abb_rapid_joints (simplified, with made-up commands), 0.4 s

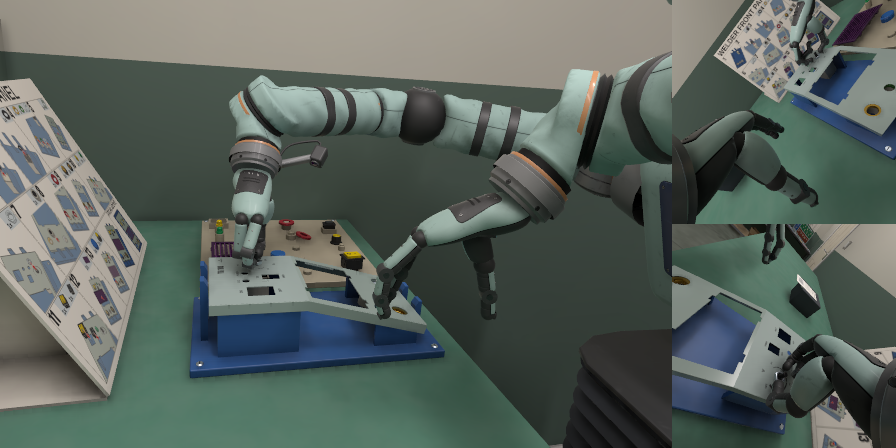R joints 107 54 -78 65 146 -75 -29, 671 -125 62, 1 0 -100, 21 98 0, 9, tips 15 24 90, 15 55 91, 5 37 62. L joints 127 59 -87 128 98 -95 125, 503 57 97, 4 0 -100, -100 7 -4, 81, tips 13 10 103, 17 -88 105, 3 -88 105. Torso joints 101. Base. Camera 661 447 294, -15 -94 -29, -99 13 7
T_ROB_R: MoveAbsJ [107.2,54.3,-78.3,65.4,146.3,-75.3,-28.8], v10, fine, tool0;
T_ROB_R: g_MoveTo 9.2;
T_ROB_R: Set_thumb [14.5,24.0,90.4];
T_ROB_R: Set_index [14.7,54.9,91.3];
T_ROB_R: Set_middle [5.5,36.8,62.2];
T_ROB_L: MoveAbsJ [126.7,59.1,-86.6,127.6,97.8,-95.0,125.1], v10, fine, tool0;
T_ROB_L: g_MoveTo 80.6;
T_ROB_L: Set_thumb [12.8,9.6,103.2];
T_ROB_L: Set_index [17.2,-88.1,104.6];
T_ROB_L: Set_middle [3.2,-88.2,105.0];
Set_torso [100.9];
Set_base [0.0,0.0,0.0];

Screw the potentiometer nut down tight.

T_ROB_R: MoveAbsJ [107.2,54.2,-78.3,65.4,146.3,-75.3,-28.8], v10, fine, tool0;
T_ROB_R: g_MoveTo 3.7;
T_ROB_R: Set_thumb [14.5,23.9,90.5];
T_ROB_R: Set_index [15.9,46.6,91.5];
T_ROB_R: Set_middle [5.5,37.0,62.2];
T_ROB_L: Set_thumb [12.6,10.4,103.1];
T_ROB_L: Set_index [17.3,-88.1,104.6];
T_ROB_L: Set_middle [3.3,-88.3,104.9];
